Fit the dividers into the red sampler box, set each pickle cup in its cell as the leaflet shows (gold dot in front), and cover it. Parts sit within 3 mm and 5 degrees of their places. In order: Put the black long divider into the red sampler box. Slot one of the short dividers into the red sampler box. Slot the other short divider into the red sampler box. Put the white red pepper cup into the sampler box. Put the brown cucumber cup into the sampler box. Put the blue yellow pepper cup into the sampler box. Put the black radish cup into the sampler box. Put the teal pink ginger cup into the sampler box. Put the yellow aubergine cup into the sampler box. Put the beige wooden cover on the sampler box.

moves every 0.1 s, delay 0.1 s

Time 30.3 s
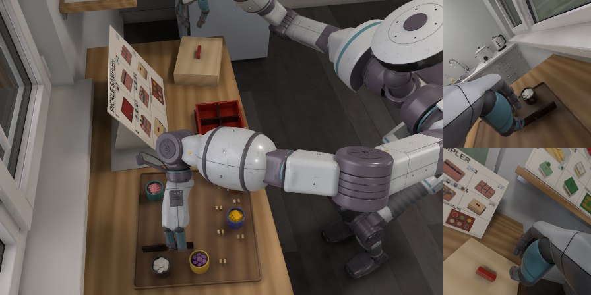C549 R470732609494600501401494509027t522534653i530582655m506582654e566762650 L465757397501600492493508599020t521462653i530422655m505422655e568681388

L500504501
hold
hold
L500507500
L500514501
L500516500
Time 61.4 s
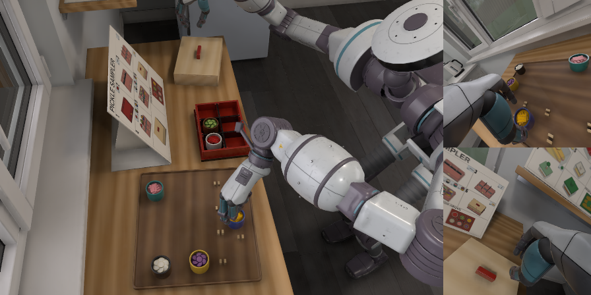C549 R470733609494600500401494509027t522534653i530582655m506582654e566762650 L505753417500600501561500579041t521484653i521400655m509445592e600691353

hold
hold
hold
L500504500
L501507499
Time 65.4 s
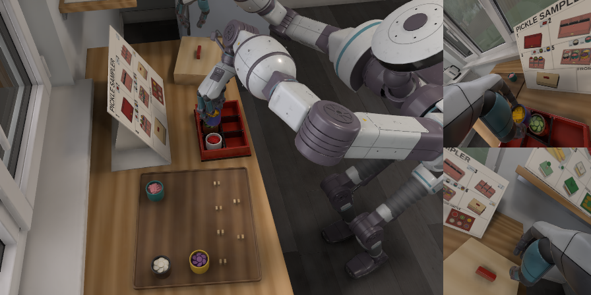C549 R471733609494600501401494509027t522534653i530582655m506582654e566761650 L489740502501600500561499579028t521476653i522410655m509445579e555678417

L492503547e488504546
L492505541e491505539
L495509527e494506525
L498511514
L499508504
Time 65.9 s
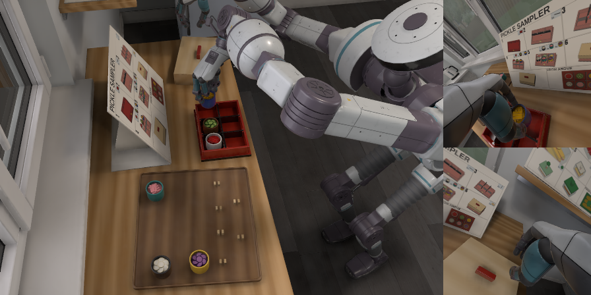C549 R471733609494600501401494509027t522534653i530582655m506582654e566761650 L486743523501600500561499579028t521476653i522410655m509445579e549680439

L500504500
hold
L500500500
hold
hold
L500505500
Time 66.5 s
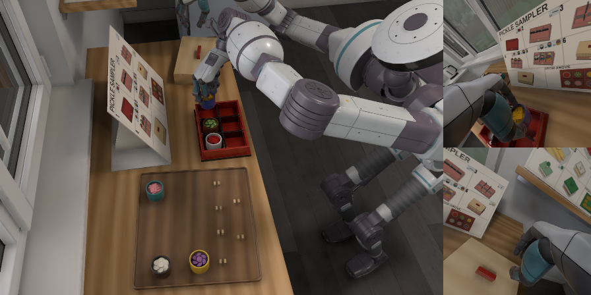C549 R471733609494600500401494509027t522534653i530582655m506582654e566762650 L486745524500600501561499579028t521476653i522410655m509445579e548682440

L500511500
L500516500
L500518500
L500519500
L500517500e498507499
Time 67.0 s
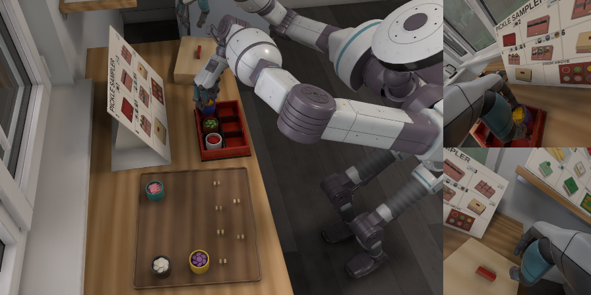C549 R471733609494600500401494509027t522534653i530582655m506582654e566762650 L486752524501600501561499579028t521476653i522410655m509445579e547685440

L500513500e499503501
L501509500t502485498i502514498m500499500
L500505500t501495499i501505499m500499500
L500502500t500501500i500499500m500501500
L500501500m500501500
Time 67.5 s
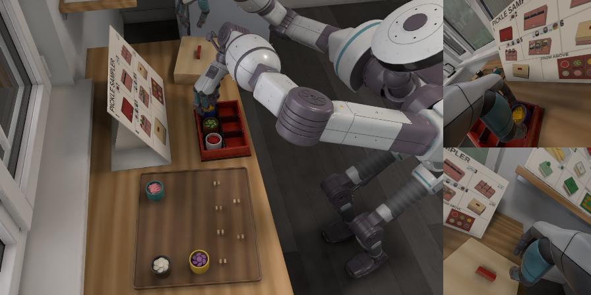C549 R471733609494600500401494509027t522534653i530582655m506582654e566762650 L485758524500600501561499579030t522477653i522409655m509444579e546688440

Lt500501500
Li500499500
Lt500503500i500497500
Lt500504500i500495500
Li500497500
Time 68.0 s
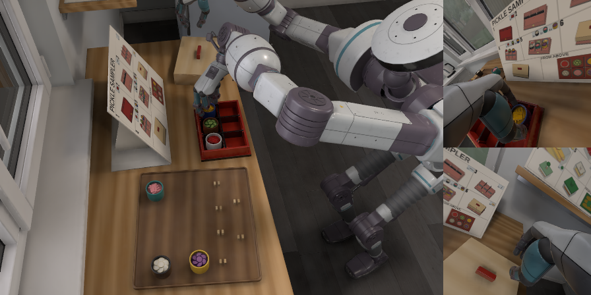C549 R471733609494600500401494509027t522534653i530582655m506582654e566762650 L486758524500600501561499579034t521480653i522406655m509445579e546688440

L500499500t500501500i500498500m500501505
L500492500m500501508
L500483498t500501500i499498500m500500510
L498476487t500503500i500497500m500500508
L495474474i500497500m500499505
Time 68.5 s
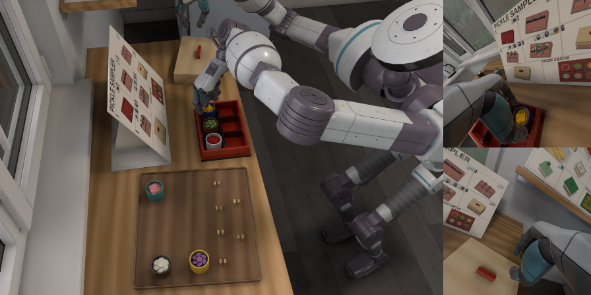C549 R471733609494600500401494509027t522534653i530582655m506582654e566762650 L485753523500600501562499579038t521482653i521402655m509446588e547687440

L492480460m500500503e510487467
L490489451e511491461
L489495446m500500501e511497458
L489498446e512499458
L489499446
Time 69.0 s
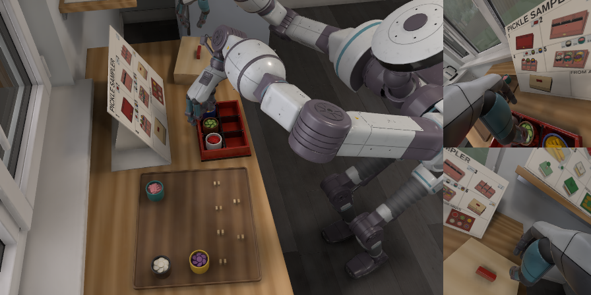C549 R471733609494600500401494509027t522534653i530582655m506582654e566762650 L480746499500600501561499579041t521484653i522400655m509446592e552682422

L489500446
L489500445e515503462
L489500445e516502464
L490500446e517501466
L490500446
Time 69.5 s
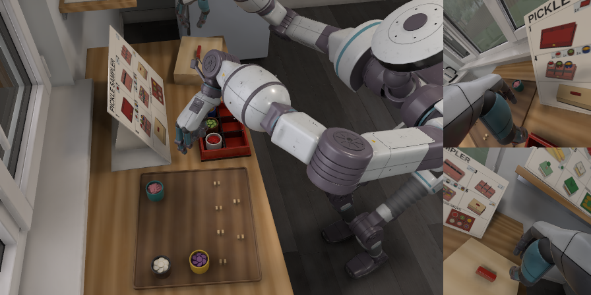C549 R471733609494600500401494509027t522534653i530582655m506582654e566762650 L474745470500600501562499579041t521485653i522400655m509446593e560683401

L489500446
L489500446e517506470
L489500446e518502473
L489499446e517504475
L490500446e517505476
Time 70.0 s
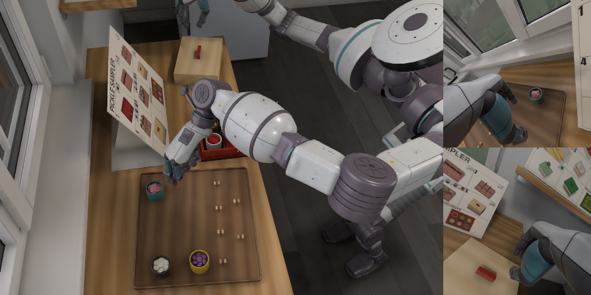C549 R471733609494600500401494509027t522534653i530582655m506582654e566762650 L468745441500600501562499579041t521485653i522400655m509446593e569685384

L490501446e516505478
L489499446e515505480
L489500446e513507482
L489500446e513507483
L490501446e513507484
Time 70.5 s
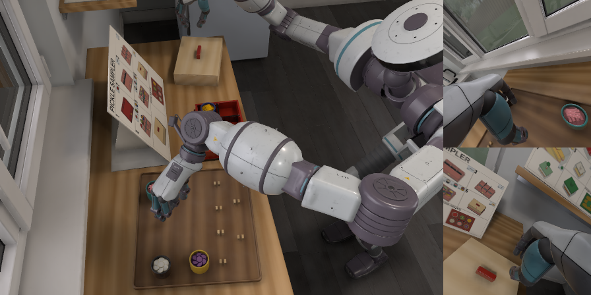C549 R471733609494600500401494509027t522534653i530582655m506582654e566762650 L462745412500600501562499579041t521485653i522400655m509446593e577688373

L490502446e511508486
L490504447e508510488
L490508452e507509490
L492513459e505509492
L495516476
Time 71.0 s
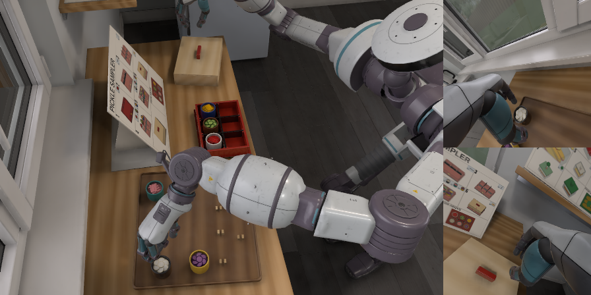C549 R471732609494600500401494509027t522534653i530582655m506582654e566762650 L456748385500600501561499579041t521485653i522400655m509446593e582693366

L498517491
L499512500
L500505501
hold
hold
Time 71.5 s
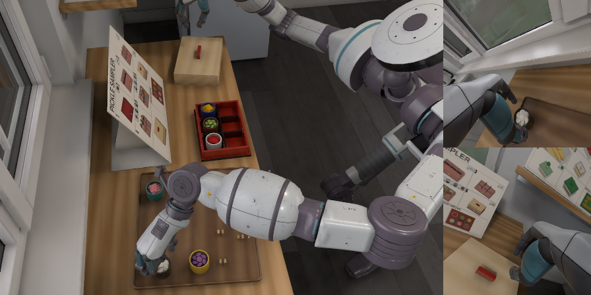C549 R471733609494600500401494509027t522534653i530582655m506582654e566762650 L455754381500600501561499579041t521485653i522400655m509446593e583697364

hold
L500505499
L500510499
L500513499
L499512500
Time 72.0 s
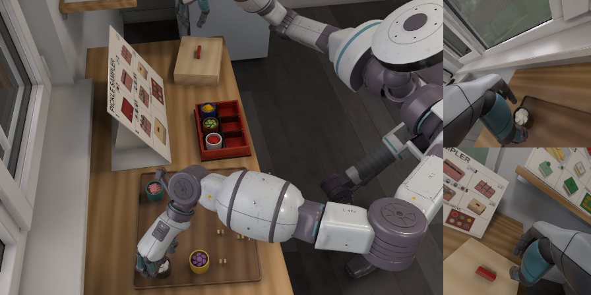C549 R471733609494600500401494509027t522534653i530582655m506582654e566762650 L455756380500600501561500579041t521485653i522400655m509446593e583698364

L500510500
L500507500t500498500i500502500
L500504500t500494500i500505500
L500503500t500491500i500508500
Lt500490500i500505500
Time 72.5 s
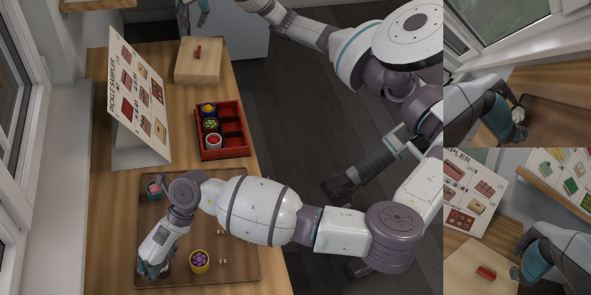C549 R471733609494600500401494509027t522534653i530582655m506582654e566762650 L455761380500600501561500579036t521481653i522403655m509446593e582700364

Lt500497500i500505500
Lt500501500i500502500
Lt501495499i501509499m500500498
Lt501487498i502515497m500501496
Lt501483497i502518497
L500499500t501483497i502516497m500500496
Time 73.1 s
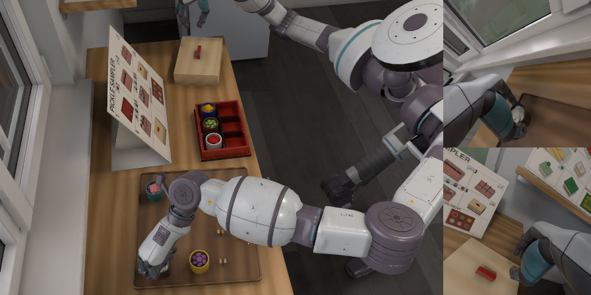C549 R471733609494600500401494509027t522534653i530582655m506582654e566762650 L455761380500600501561500579028t522476653i522410654m509446590e582700364

L500494500t501480496i502518496m500500496
L500487500m500500496e500492502
L500477500m500500496e501486503
L502468503e500483504
L506462514m500500496e501482504
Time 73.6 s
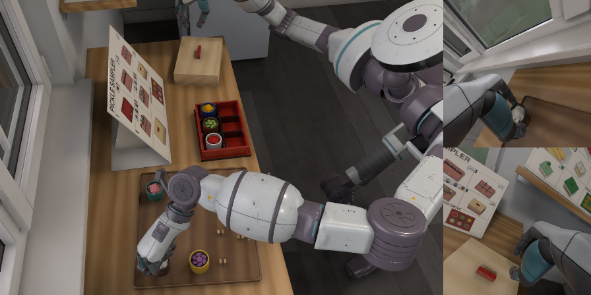C549 R470733609494600500401494509027t522534653i530582655m506582654e566762650 L455754380500600501561500579027t522476653i522410654m509446584e583698364

L513465527e502481504
L518474538e502482504
L520483545m500499498e502485504
L522493548500500499500e500488505
L522497549
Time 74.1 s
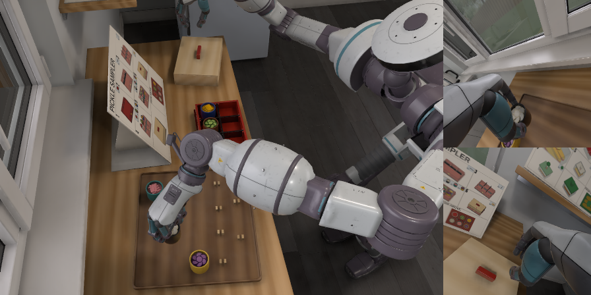C549 R471733609494600500401494509027t522534653i530582655m506582654e566762650 L464740398499600501561500579027t522476653i522410654m509446580e585688366

L522500549m500499499
L523500550e494492509
L523500550e492492511
L523499550e491491513
L522500550e489492515
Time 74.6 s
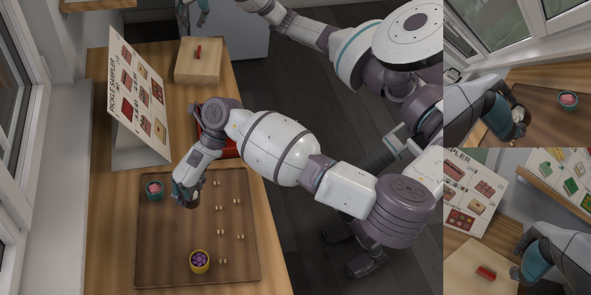C549 R471733609494600501401494509027t522534653i530582655m506582654e566762650 L476740424499600500561500579028t522476653i522410654m509445578e582684369

L522501550e488492516
L522501549e487493517
L523500550e486493519
L523500550e485492522
L522500549e485492523
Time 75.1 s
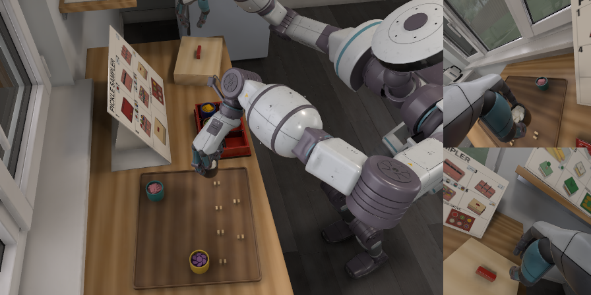C549 R471733609494600501401494509027t522534653i530582655m506582654e566762650 L489740450499600500561500579028t522476653i522410654m509445578e576680378

L522500549e484493525
L523500549e483494527
L523500550e483494529
L522502549e483494531
L520503546e484496530
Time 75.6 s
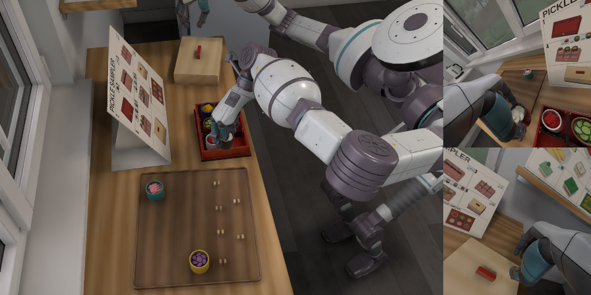C549 R471733609494600501401494509027t522534653i530582655m506582654e566761650 L501740476500600500561500579028t522476653i522410654m509445578e568676392

L518505540e486497528
L512509526
L506511513
L502509503
L501505500
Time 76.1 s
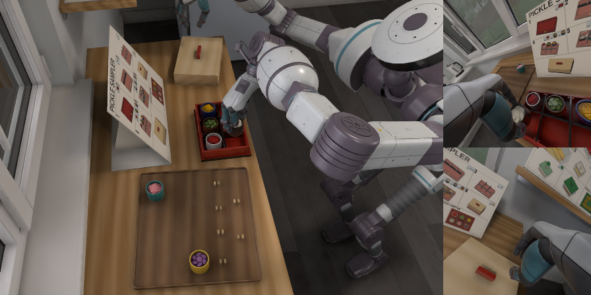C549 R471733609494600501401494509027t522534653i530582655m506582654e566762650 L508744491500600500561500579028t522476653i522410654m509445578e561675404

hold
hold
hold
L501506499
L503514499501500500500
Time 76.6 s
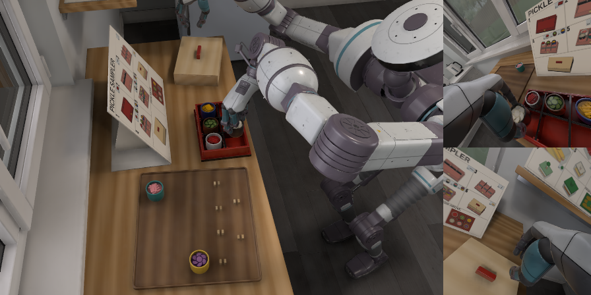C549 R471733609494600500401494509027t522534653i530582655m506582654e566762650 L508745491500600501561499579028t522476653i522410654m509445578e561676404

L502518499
L501518499
L500518500e497506501
L500517501
L500513500
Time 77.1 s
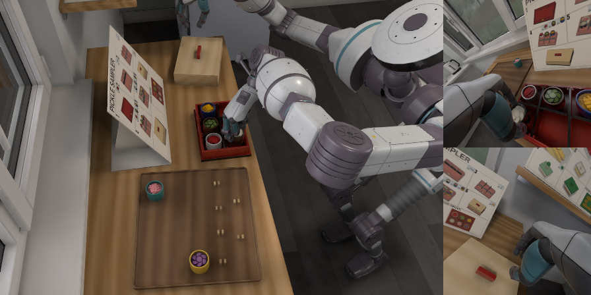C549 R471733609494600500401494509027t522534653i530582655m506582654e566762650 L509755490501600501561499579028t522476653i522410654m509445578e559681403

L500510500t501486498i502514498
L500506500t500495499i500505499
L500503500t500501500i500499500
hold
Lt500501500
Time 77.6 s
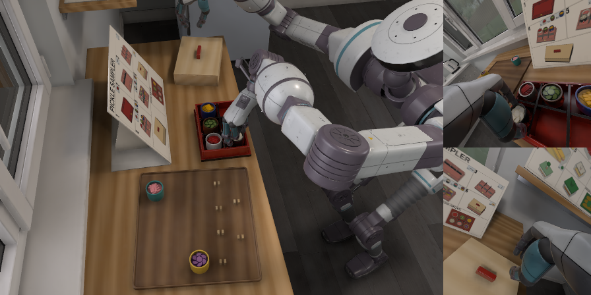C549 R471733609494600500401494509027t522534653i530582655m506582654e566762650 L509759490500600501561499579030t522477653i522408655m509445578e558683404

Lt500501500i500500499
Lt500504500i500498500
Lt500506500i500496500
Lt500507500
Li500498500
Lt499506500
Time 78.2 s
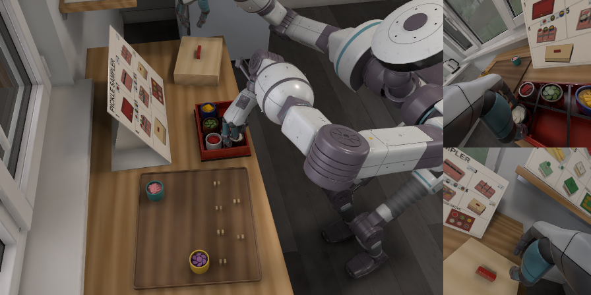C549 R471733609494600500401494509027t522534653i530582655m506582654e566762650 L509758490501600501561499579035t523479653i522404654m509445578e558683403

L500501500t498503501m500501507
L500501500500501500500t498497501i500504500m500501515
Lt499496500
Lt499496500i500504500
Lt499501500i500504500
Lt499497500
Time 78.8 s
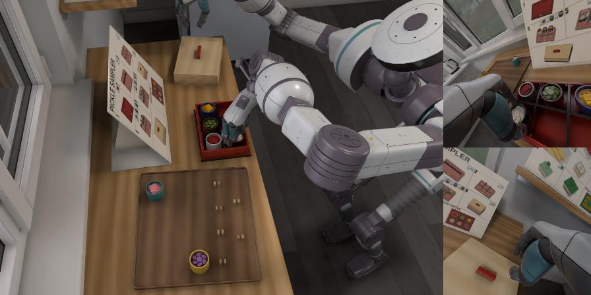C549 R471733609494600500401494509027t522534653i530582655m506582654e566762650 L509759490501600502562498579030t522477653i522407654m509446593e558683403

Lt500490499i501510499m500500496
Lt500482497i502516497
Lt501482497i502517497m500501496
Lt501480496i503519496m500500496
Lm500500496
Lm500500496
